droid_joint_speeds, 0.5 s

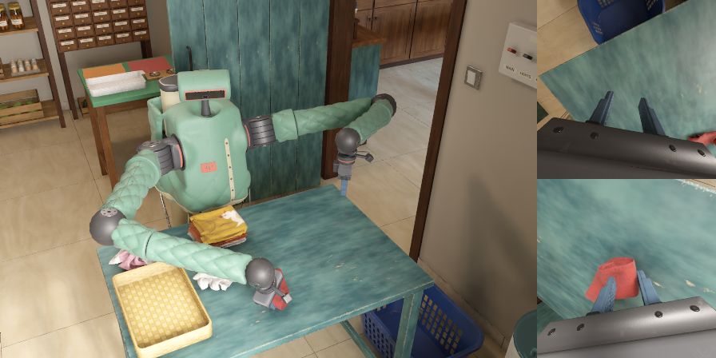R joints 100 37 -102 84 -56 78 11, 852 -123 28, -23 37 -90, 47 -77 -44, 37. L joints 114 67 -95 125 106 -98 -72, 594 324 161, 0 0 -100, 76 -65 0, 44. Torso joints 448. Base. Camera 1937 -736 1282, -74 40 -54, 48 87 -1

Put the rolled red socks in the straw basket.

[0.00, 0.00, -0.01, 0.01, -0.03, -0.01, 0.01, 0.66, 0.00, 0.00, 0.00, 0.00, 0.00, 0.00, 0.00, 0.60, 0.000, 0.000, 0.000, 0.000]
